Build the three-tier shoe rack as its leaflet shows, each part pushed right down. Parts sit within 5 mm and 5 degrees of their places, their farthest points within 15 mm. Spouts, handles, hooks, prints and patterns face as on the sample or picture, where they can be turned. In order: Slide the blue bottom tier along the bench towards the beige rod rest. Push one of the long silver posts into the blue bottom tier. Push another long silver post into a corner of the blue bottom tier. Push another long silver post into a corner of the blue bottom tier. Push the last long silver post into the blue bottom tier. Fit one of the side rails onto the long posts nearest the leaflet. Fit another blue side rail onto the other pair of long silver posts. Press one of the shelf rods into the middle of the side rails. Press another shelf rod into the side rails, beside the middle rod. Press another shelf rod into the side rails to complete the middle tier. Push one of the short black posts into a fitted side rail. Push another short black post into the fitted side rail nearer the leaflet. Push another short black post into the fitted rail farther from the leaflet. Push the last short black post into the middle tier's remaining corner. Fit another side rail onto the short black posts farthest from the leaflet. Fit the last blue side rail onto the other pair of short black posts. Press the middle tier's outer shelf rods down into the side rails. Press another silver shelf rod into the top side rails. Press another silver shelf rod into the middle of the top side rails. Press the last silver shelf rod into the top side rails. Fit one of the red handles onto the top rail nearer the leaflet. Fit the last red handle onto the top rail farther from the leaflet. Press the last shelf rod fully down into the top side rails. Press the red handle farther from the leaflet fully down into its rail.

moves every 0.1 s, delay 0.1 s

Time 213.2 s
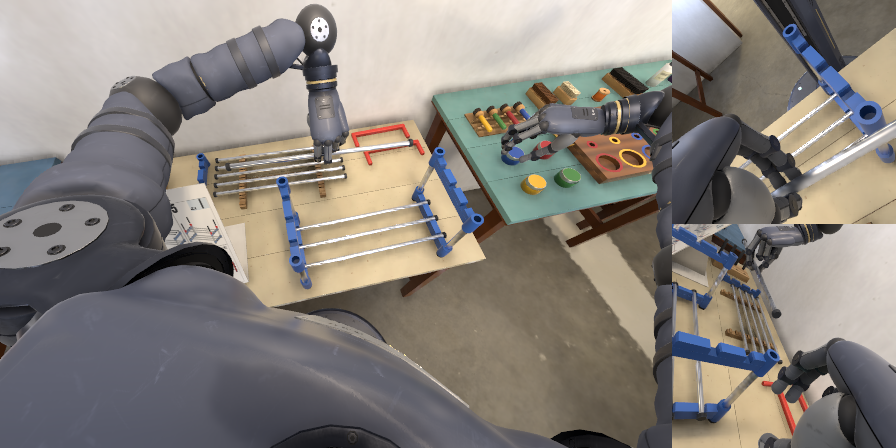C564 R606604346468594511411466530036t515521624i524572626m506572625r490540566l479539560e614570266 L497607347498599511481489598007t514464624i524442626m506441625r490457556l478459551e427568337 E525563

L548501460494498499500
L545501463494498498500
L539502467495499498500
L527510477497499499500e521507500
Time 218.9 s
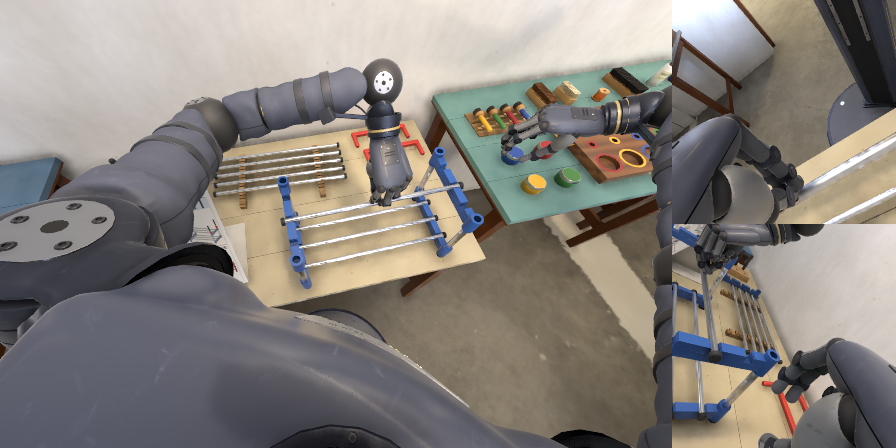C564 R606604346467594511411466530036t515521624i524572626m506572625r490540566l479539560e614570266 L525614323500600500475500597000t514454623i523450625m505450624r490459564l479460557e446577338 E525563

Lt502493497i499505498m501502499r500500497l500500498
L500502500t500503500i500501499m502497501r500500497l500500498
L500506500i500501499m501497501r500500497l500500498
L500510500r500499498l500499498
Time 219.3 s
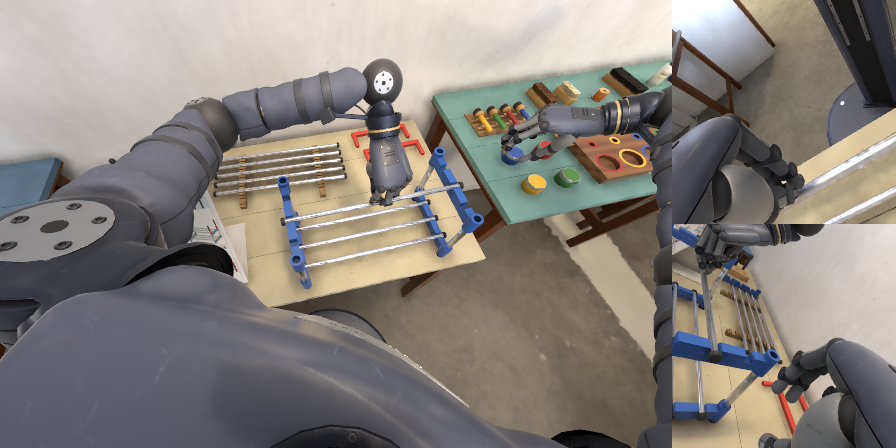C564 R606604346467594511411466530036t515521624i524572626m506572625r490540566l479539560e614570266 L525615323500600500475500597000t515455623i524449626m505450624r490460560l479460554e446578338 E525563

L499512501500500501500l500499499
L498516502501500501500t499500500r499499500l500500501
L498522503501500502500t500497499i499505499m500500501r499500502l500500502
L498524504t500496499r500500503l500501503
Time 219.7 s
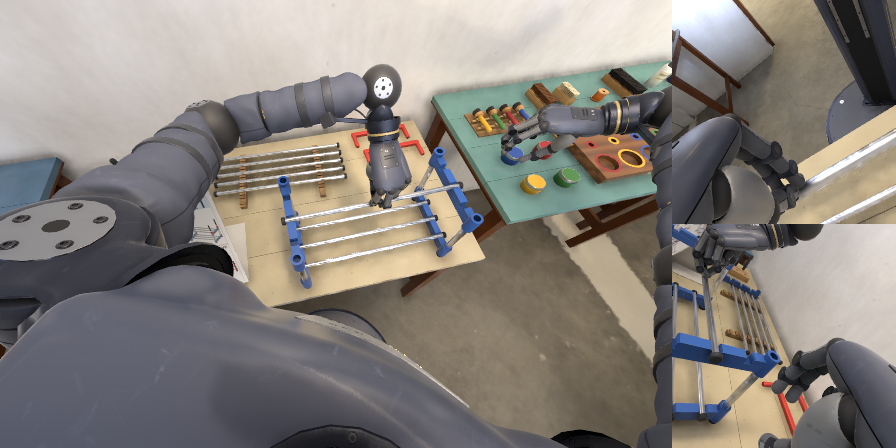C563 R606604347468594511411466530036t515521624i524572626m506572625r490540566l479539560e614570267 L526616324500600501475499597000t515457623i525449625m506450622r490459559l479460554e447579338 E525563

L498524504i498505499
Lr500500502
Lt500494499l501500501
hold
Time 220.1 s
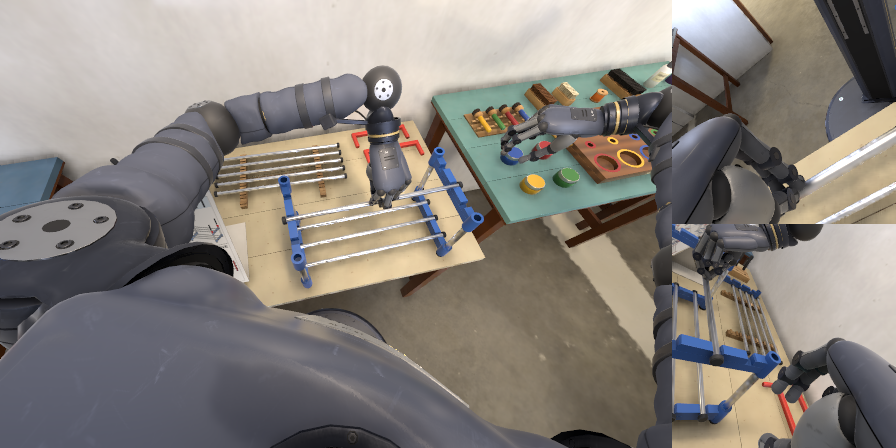C563 R606604347468594511411466530036t515521624i524572626m506572625r490540566l479539560e614570267 L526617324500600502475498597000t515459623i524451625m505451621r490459562l478460556e447579339 E525563

hold
L497522504
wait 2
L497514503t501493498
L498507502499500501500t501498499i500498500m501495503r500500501l500500501
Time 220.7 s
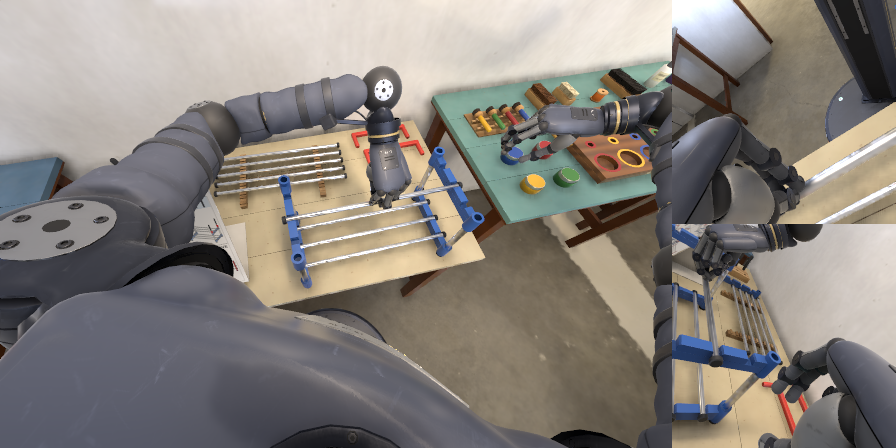C563 R606604347468594511411466530036t515521624i524572626m506572625r490540566l479539560e614570267 L526617324500600502475498597000t514459624i524451625m505452622r490459563l479460557e447579339 E525563

L499499501t501507500i500490501m501488503r500500502l500500502
L499491501498500500500t500513500i500485500m501484503r500500502
L498481501t500512501i501485499m500486502r500500502l500500502
L496475503500498500500i500491500m500494501e496485505
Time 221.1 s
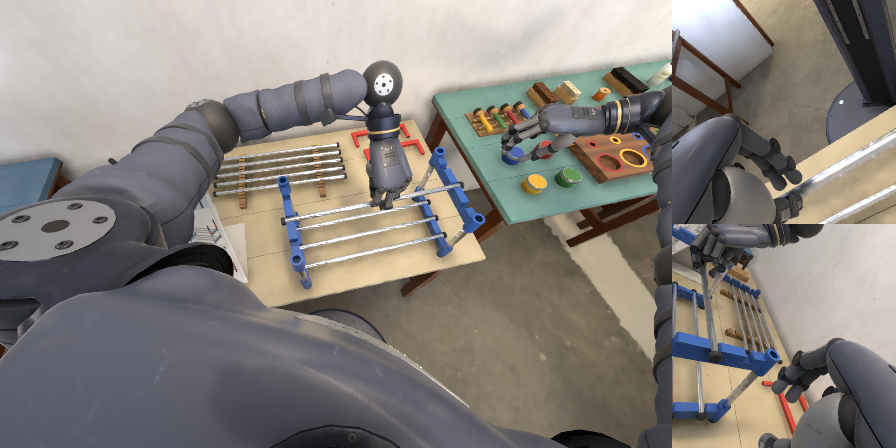C564 R606604346467594511411466530036t515521624i524572626m506572625r490540566l479539560e614570266 L525612323500600500475500597016t515468624i524438625m506437625r490459565l479460559e447577338 E525563

L489483512500489501500i500497500r500501501
L481494522499480502500t500501500
L474500529499475503500
L472501532499473503500
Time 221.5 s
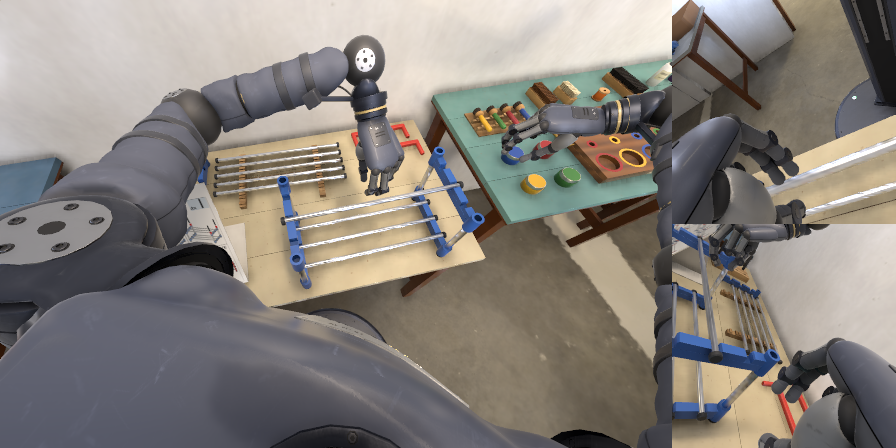C564 R606604346467594511411466530036t515521624i524572626m506572625r490540566l479539560e614570266 L519608330498600499456500590021t515471624i524435625m506435625r490460566l478460560e440574338 E525563

L472501533500473503500
L472500533500473503500
L472500532499473503500
L472501532499473503500
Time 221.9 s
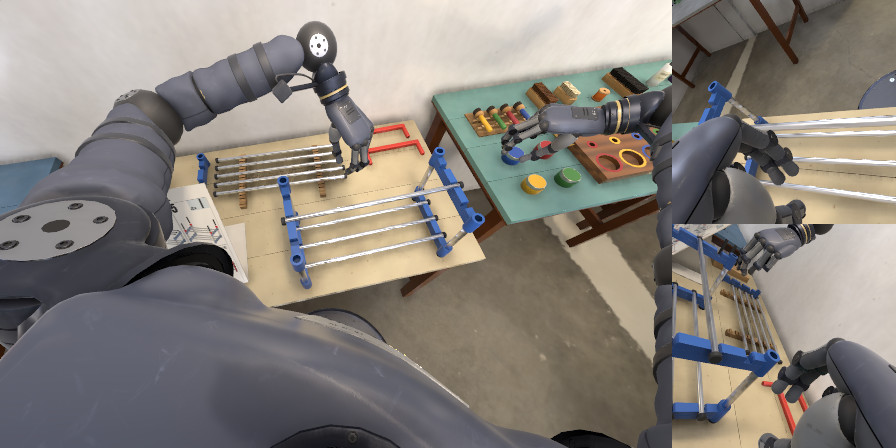C564 R606604346467594511411466530036t515521624i524572626m506572625r490540566l479539560e614570266 L505608346493600495420498560021t515471624i524435625m506435625r490460566l478460560e421571333 E525563

L472501533500473503500
L471500533500473504500e476488490
L471500533499473504500
L472500533500473503500
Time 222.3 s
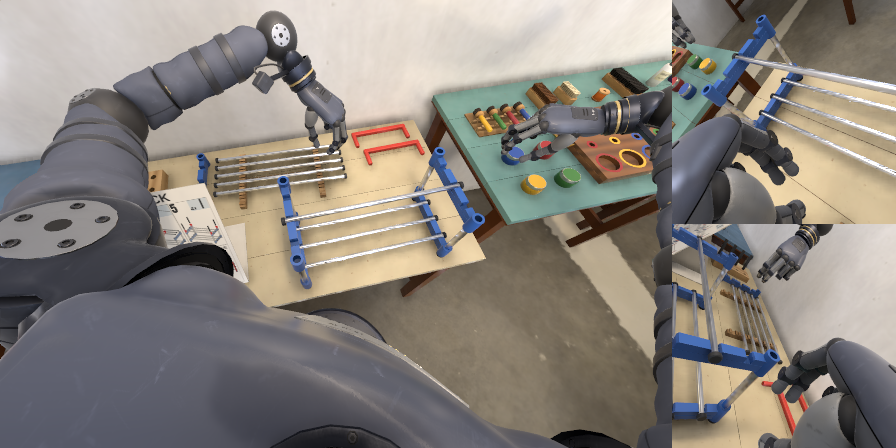C564 R606604346467594511411466530036t515521624i524572626m506572625r490540566l479539560e614570266 L494608359491599492404494528021t515471624i524435625m506435625r490460566l478460560e413568330 E525563

L472501533500473503500
L472500532500473503500
L472501531500473503500
L474502530500473503500
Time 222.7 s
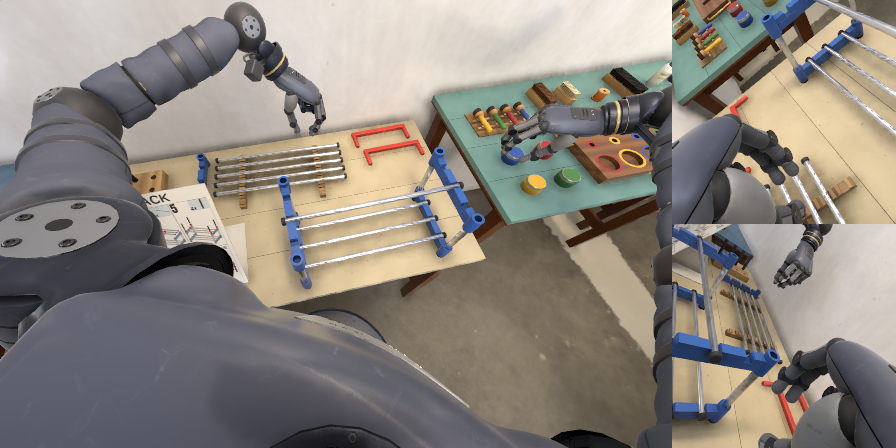C564 R606604346467594511411466530036t515521624i524572626m506572625r490540566l479539560e614570266 L482608373491599487401489487021t515471624i524435625m506435625r490460566l478460560e405565326 E525563

L476504528499473503500
L478507525499473503500
L480510523500473503500
L480514523500473504500
